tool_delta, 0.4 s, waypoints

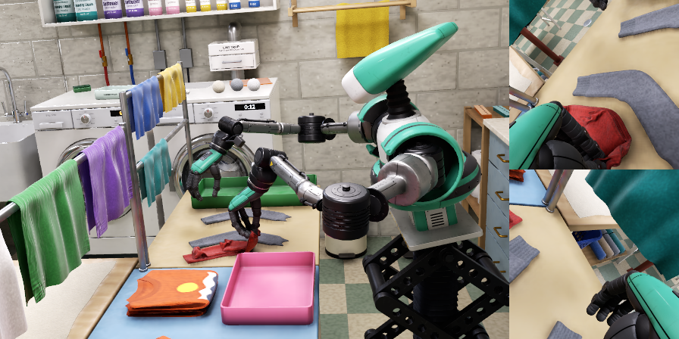R -190 584 1706, 0 100 -1, -90 0 -44, 33, tips 15 23 124, 21 71 125, 4 71 125, -12 72 122, -27 74 109. L -54 607 1453, 12 99 -6, 89 -13 -43, 0, tips 13 -38 126, 17 -51 125, 4 -49 126, -12 -47 122, -28 -49 109. Base. Camera 675, -2 29 96, 100 8 0

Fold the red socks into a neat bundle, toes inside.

R500500500500500500499t500500500i500499500m500500500r500500500l500500500 L500488494495500498500t505473490i502516494m500507496r500499500l500499500 B500500500
